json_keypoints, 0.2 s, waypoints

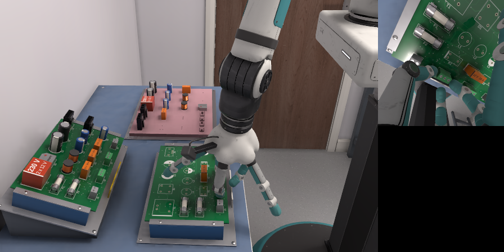R 415 285 47, 10 -6 -99, -34 -94 3, 30, tips 0 -23 146, 112 -37 129, 13 19 146, -14 19 146, -113 -37 129. Base. Camera 455 846 516, 5 -86 -51, -100 -5 -1
{"arm": {"points": [403.9, 293.1, 166.4, 423.9, 309.1, 46.5, 406.7, 261.9, 47.8], "thumb": [0.0, -23.0, 146.5], "index": [112.3, -36.8, 129.2], "middle": [13.2, 18.6, 146.3], "ring": [-13.9, 19.1, 146.1], "little": [-112.7, -36.7, 129.3]}, "base": [0.0, 0.0, 0.000]}

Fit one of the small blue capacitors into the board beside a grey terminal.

{"arm": {"points": [404.3, 292.3, 182.2, 424.3, 308.3, 62.3, 407.1, 261.1, 63.7], "thumb": [0.0, -23.1, 146.5], "index": [112.3, -36.9, 129.1], "middle": [12.8, 19.1, 146.3], "ring": [-13.4, 18.3, 146.2], "little": [-112.1, -36.1, 129.9]}, "base": [-0.1, -0.2, 0.000]}
